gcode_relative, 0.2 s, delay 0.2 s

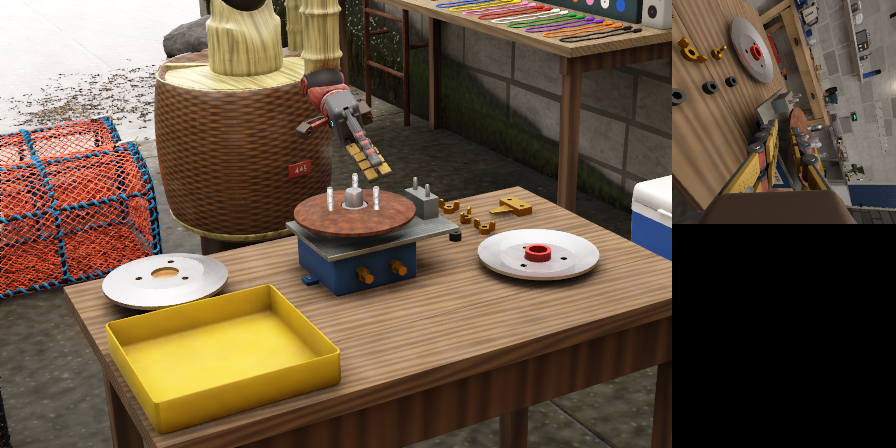R 544 -95 131, 89 -32 -33, 19 -38 91, 18. Base. Camera 1846 -1271 727, -71 59 -37, 65 76 -4

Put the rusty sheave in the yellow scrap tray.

G91 G1 X-7.8 Y-23.5 Z-8.0 A-5.2 B-6.1 C-8.8 S18.0
